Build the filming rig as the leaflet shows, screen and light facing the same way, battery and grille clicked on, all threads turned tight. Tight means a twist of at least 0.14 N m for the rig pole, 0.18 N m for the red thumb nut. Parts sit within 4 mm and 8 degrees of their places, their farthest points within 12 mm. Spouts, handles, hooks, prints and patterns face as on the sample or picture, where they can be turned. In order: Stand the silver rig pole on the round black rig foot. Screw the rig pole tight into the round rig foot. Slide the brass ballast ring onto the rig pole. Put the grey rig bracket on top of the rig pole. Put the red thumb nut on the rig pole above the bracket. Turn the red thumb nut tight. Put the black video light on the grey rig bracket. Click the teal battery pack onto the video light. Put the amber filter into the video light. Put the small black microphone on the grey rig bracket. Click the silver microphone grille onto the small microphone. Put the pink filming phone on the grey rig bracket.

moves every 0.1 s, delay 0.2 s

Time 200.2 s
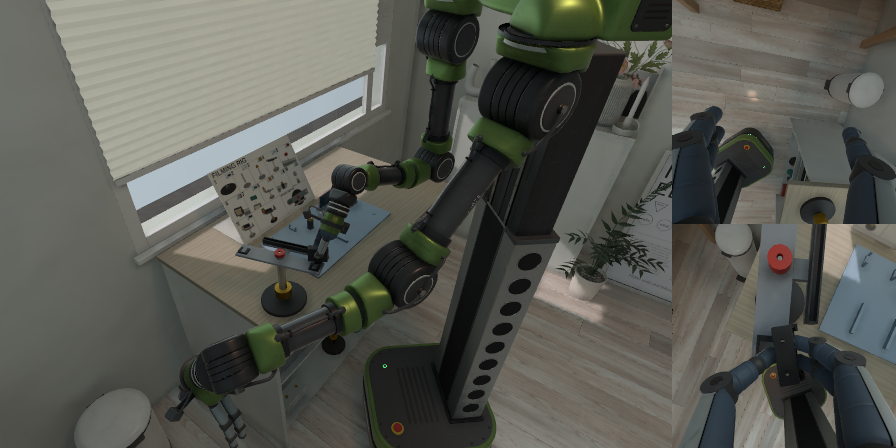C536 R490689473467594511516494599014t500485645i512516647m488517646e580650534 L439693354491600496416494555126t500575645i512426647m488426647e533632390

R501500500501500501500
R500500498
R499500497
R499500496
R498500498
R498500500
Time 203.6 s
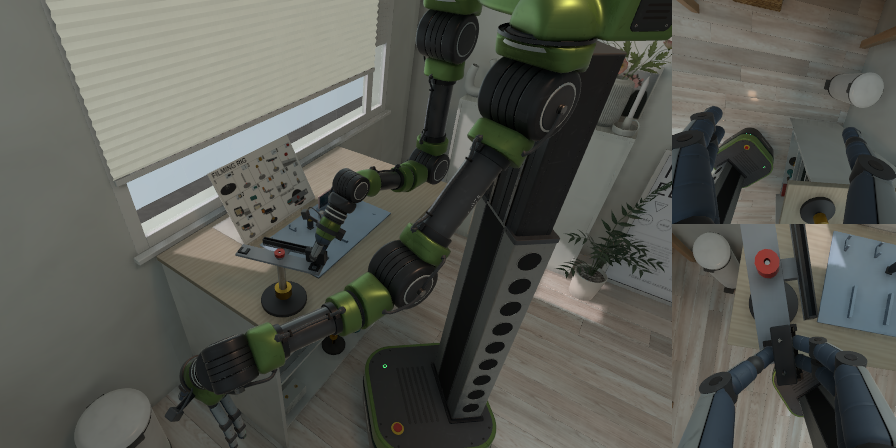C536 R488688470470593520538493592019t500482646i512517647m488518646e576651531 L439693354491599496416494555126t500575645i512426647m488426647e533632390

R501500501t500480500i500520500m500521501
Rt500480500i500520500m500520501
Rm500512500
hold
Rm500502500
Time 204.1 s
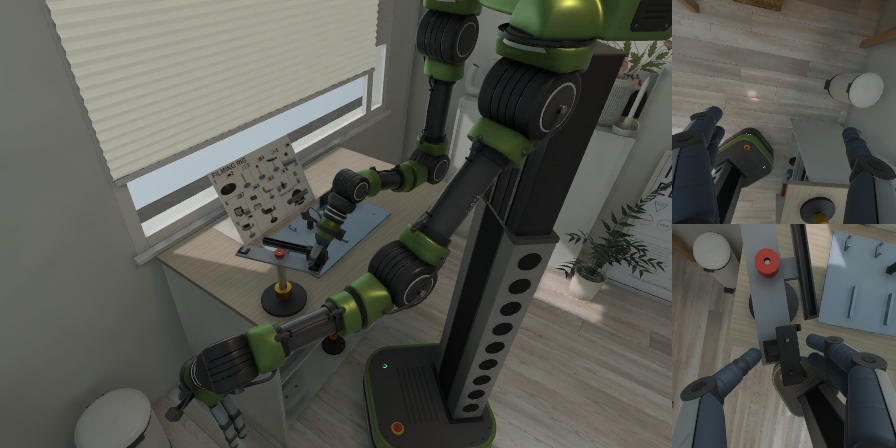C536 R488688470470593520538493592056t500463646i512535647m488537647e576651531 L439693354491599496416494555126t500575645i512426647m488426647e533632390

hold
R501500500501501498500
R500501499502501495500
R499501498504501491500
R498501498506501488500
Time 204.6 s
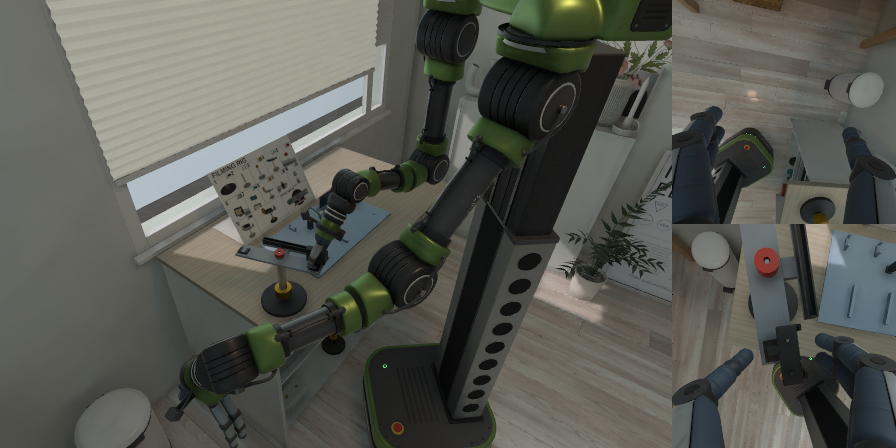C536 R488689469472594521539491592068t500457646i512542647m488542647e575651530 L439693354491599496416494555126t500575645i512426647m488426647e533632390

R498501498508501484500
R498501498509501482500
R498501498509501481500
R498501498508501482500
R498501498507501485500
